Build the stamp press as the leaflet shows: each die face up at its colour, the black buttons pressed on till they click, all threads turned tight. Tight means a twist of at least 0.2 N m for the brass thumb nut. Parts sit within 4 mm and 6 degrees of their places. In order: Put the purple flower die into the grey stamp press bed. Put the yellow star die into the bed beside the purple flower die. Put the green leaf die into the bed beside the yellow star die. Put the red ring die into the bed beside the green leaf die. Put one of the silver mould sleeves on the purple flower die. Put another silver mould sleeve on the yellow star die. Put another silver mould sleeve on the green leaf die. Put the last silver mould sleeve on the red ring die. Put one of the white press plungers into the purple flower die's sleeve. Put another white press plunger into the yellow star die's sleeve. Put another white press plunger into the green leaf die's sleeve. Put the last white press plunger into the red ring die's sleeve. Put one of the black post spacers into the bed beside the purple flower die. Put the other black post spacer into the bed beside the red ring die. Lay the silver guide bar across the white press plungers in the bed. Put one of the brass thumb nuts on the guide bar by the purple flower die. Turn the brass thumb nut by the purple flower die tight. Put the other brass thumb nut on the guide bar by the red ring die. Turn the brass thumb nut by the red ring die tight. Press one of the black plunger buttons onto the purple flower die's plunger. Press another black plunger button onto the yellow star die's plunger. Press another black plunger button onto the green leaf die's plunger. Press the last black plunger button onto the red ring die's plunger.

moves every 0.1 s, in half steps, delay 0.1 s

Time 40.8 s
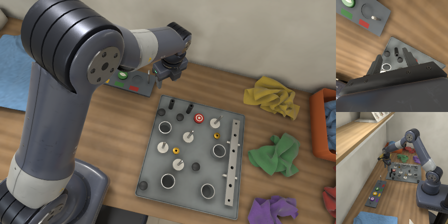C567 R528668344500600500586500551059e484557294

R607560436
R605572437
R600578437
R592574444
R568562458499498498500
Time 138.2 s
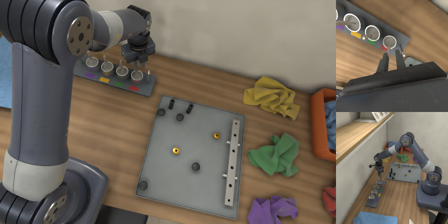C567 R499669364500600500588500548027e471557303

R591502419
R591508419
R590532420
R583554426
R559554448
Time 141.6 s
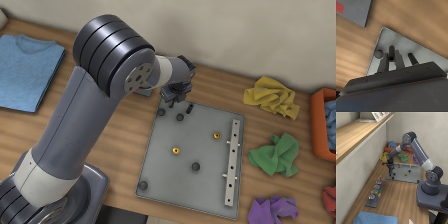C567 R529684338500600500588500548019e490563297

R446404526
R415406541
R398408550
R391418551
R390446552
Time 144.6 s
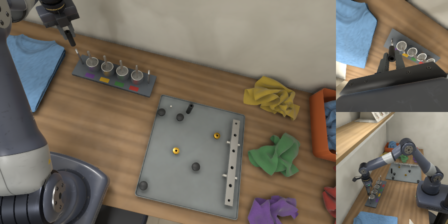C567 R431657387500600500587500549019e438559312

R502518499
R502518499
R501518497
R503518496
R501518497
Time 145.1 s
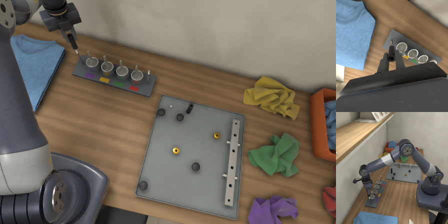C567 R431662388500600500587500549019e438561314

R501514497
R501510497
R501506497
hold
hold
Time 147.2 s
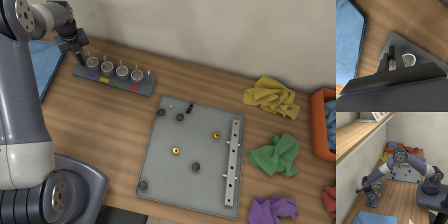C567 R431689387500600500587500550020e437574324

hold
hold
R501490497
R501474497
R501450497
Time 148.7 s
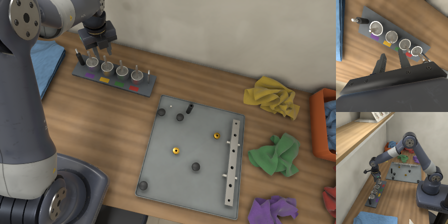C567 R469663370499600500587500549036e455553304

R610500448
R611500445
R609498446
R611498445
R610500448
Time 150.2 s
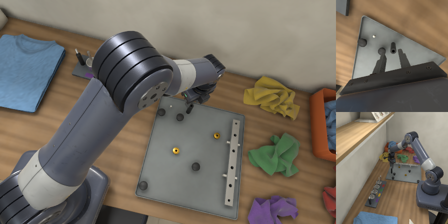C567 R549680333499600500588501548036e498566293

hold
hold
hold
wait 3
R497500499
hold
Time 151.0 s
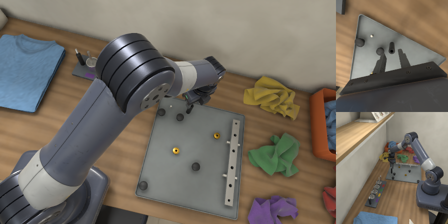C567 R550681333500600500588500548036e499567293

R497498499
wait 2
R500508500
R500520500
R498534501
R497542499502500499500
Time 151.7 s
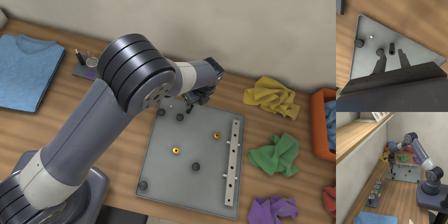C567 R549684333500600500588500548036e500570294

R499536498
R499524498
R500512500
R499504498
hold
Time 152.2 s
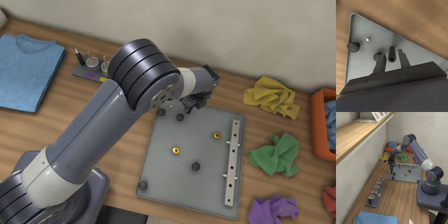C567 R549692333500600500588500548036e502573296

R499498498500500500475
R499498498
hold
hold
hold
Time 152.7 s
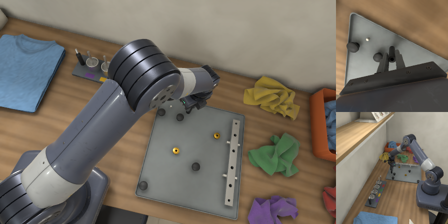C567 R549692333500600500588500548019e502573296

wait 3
R499484498
R497466499
R491438505
R481416512
R456406532
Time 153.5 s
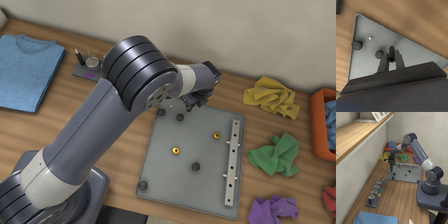C567 R548682334500600500588500548019e497566293

R430408552
R412408565
R408416570
R404442572
R406472571
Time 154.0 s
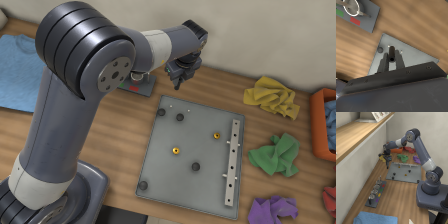C567 R527658350501600500588499548019e480554295

R409488569
R416496563
R441500544
R467498524
R488498508
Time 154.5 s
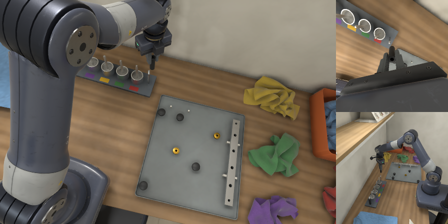C567 R507656366501600500588499548019e471555301

hold
hold
hold
R499498498
hold
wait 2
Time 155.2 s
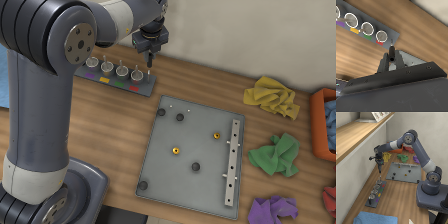C567 R506656366500600500588500548019e471555301

hold
hold
hold
hold
R501500497
hold
hold
R501498497
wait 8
R498504496
R497510495
R497516495
R498518496
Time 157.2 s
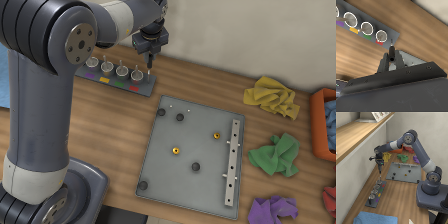C567 R506658366500600500588500548019e471556301

R499518498
R499518498
R499518498
R501518497
R501516497
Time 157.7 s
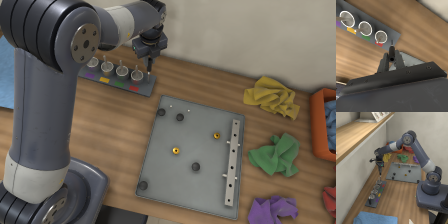C567 R505663366500600500588500548019e472558303

R499512498
R499506498
hold
hold
R502512499
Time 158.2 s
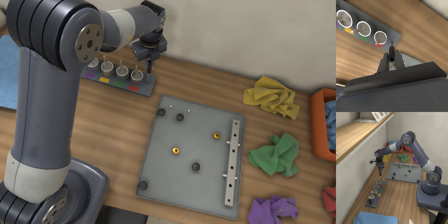C567 R505666366500600500588500548019e473558304

R502526499
R499538498
R499544498
R499560498
R501550497
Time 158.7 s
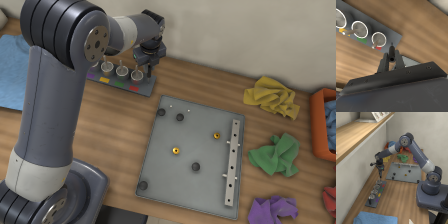C567 R505675366500600500588500548019e474562307

R501546497
R501546497
R499538498
R499530498
R501518497
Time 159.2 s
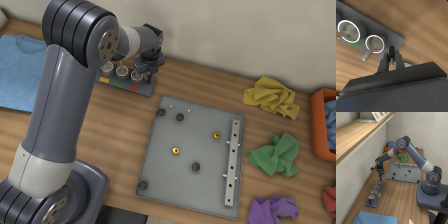C567 R505688366500600500588500548019e477569313

hold
hold
R499500498500500500510
hold
hold
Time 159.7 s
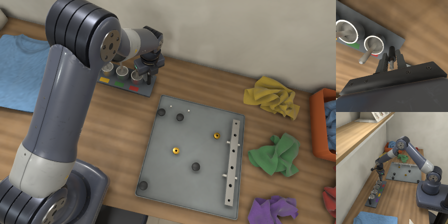C567 R505689366500600500588500548028e477570313

hold
R501496497
R501484497
R501474497
R503480496500502500500
R508490489
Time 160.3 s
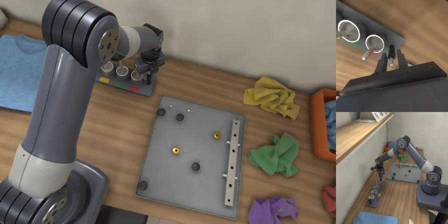C567 R506685366500600500588500548029e477568312

R530496467500508500500
R554498443500514500517
R573498427500518500500
R581498416500520500500
R585500412500522500500
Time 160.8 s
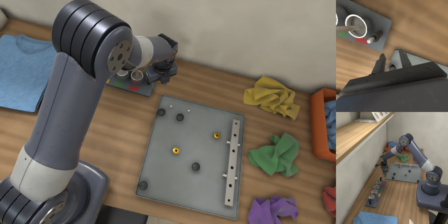C567 R519685353500600500593500537044e483566306

R585500412500522500500
R585498412500520500500
R584498414499520498500
R582498415499520498500
R583500412500522500500
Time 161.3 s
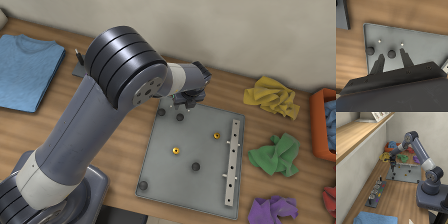C567 R545685327500600501599500516046e498565291

R585500412500522500500
R582500415499520498500
R582498415499520498500
R584498414499520498500
R584500414498522501500
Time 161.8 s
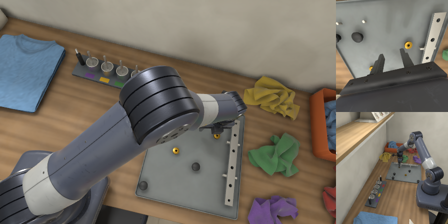C567 R568685303500600501600500496046e511570278

R582500415500522500500
R581504416499520498500
R574510421499518498500
R553520446500514500500
R529526469500508500500
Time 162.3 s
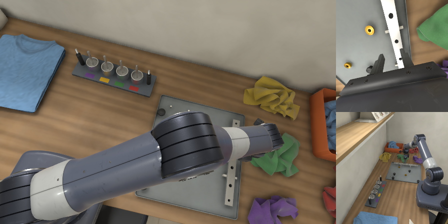C567 R589688282499600501598501478046e522581266

R510518488
hold
R498498501499500498500
hold
hold
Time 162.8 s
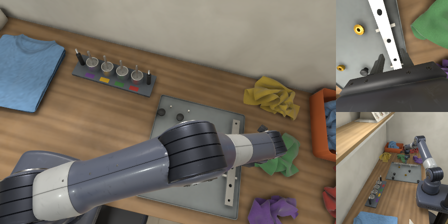C567 R591690281500600500597500477046e523583266

hold
hold
R496498502
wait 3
R499506498
R499516498
R499528498
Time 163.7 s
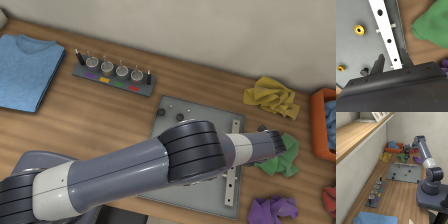C567 R590692281500600500597500477046e523584266

R499536498
R497532499
R497520499
R497508499
hold
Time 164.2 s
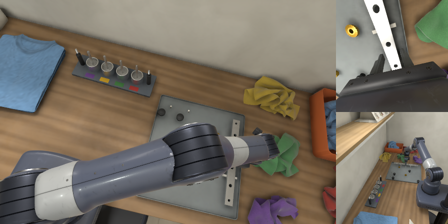C567 R590699281500600500597500477046e525588266

hold
R500498500500500500475
hold
hold
hold
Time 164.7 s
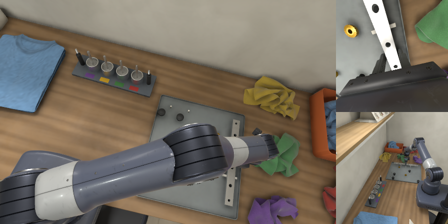C567 R591699281500600500597500477030e525588266

hold
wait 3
R497484499
R494464501
R482434514500494500500
R464412530500486500500
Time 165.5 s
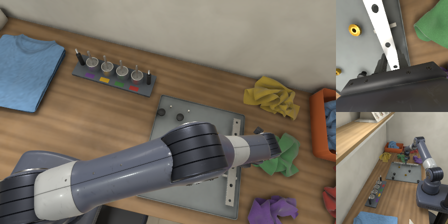C567 R589692282500600500598500478030e523583267

R435400549500478500500
R412402565500470500500
R403412574500466500500
R401424578500466500500
R400452576500466500500
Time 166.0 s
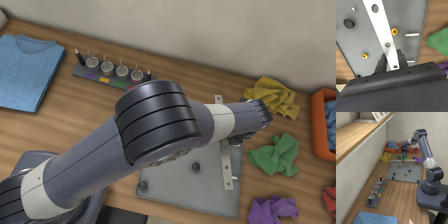C567 R567668299501600500600499506030e503560273

R400480576501464502500
R401496578501464502500
R404498576500466500500
R406498575500466500500
R403498574501466502500
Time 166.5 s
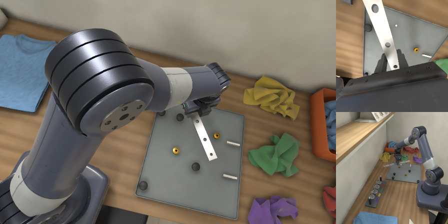C567 R543666318501600500593499535030e491553280

R405498573501466502500
R403498574500466500500
R405496573500466500500
R404496576501466502500
R405498573501468502500
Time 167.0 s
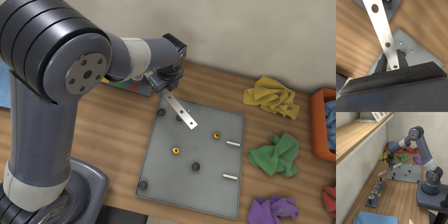C567 R516666339501600499577500564030e478550289

R405498573501468502500
R404498576503466501500
R406498575502466499500
R407498572500466500500
R407498572501466502500
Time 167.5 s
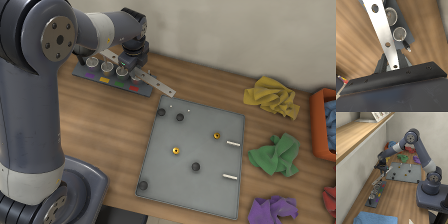C567 R490666359501600500553500585030e466552299

R409498572501468502500
R417498565501470502500
R439508547501478502500
R466518526502488499500
R487512509
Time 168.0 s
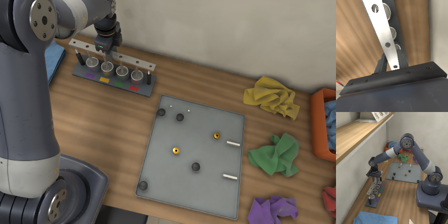C567 R469667376500600500529500596030e456557309

R498502501
R501496497501500502500
hold
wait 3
R503496496
R504496495
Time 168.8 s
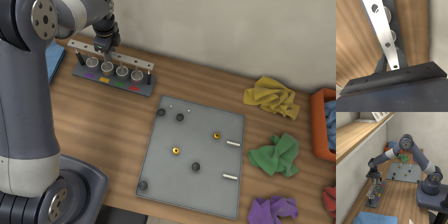C567 R468669377500600500528500596030e455558310

hold
hold
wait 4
R499504498
R499510498
R499516498
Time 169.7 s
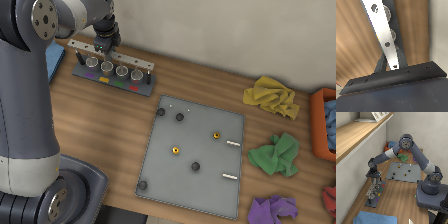C567 R468670377500600500528500596030e455559311

R501518497500498500500
R501520497
R501520497
R501516497
R499512498
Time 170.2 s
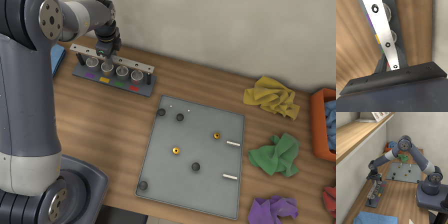C567 R468676377500600500527500596030e456562313

R501506497
hold
R501496497
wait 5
R499504498
R499510498
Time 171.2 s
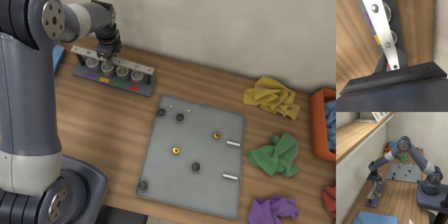C567 R468677377500600500527500596030e456562314

R501516497
R501518497500502500500
R501518497
R501514497
R501506497
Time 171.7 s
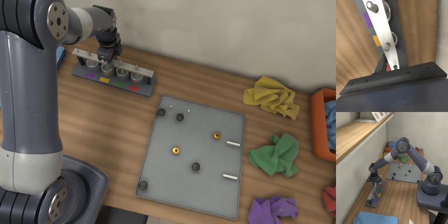C567 R468682377500600500528500596030e456565316

hold
hold
R499498498500500500510
hold
hold
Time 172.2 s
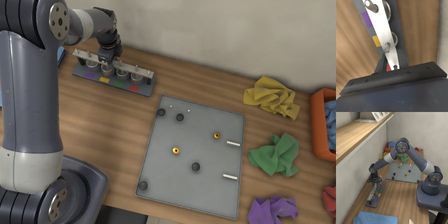C567 R468683377500600500528500596031e456565317

hold
hold
R501490497
R501474497
R503446496
R504420494
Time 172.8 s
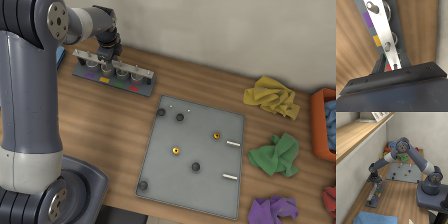C567 R468681377500600500528500596040e456564316

R519420475
R538444447500500500503
R558470421
R569486406
R573496402
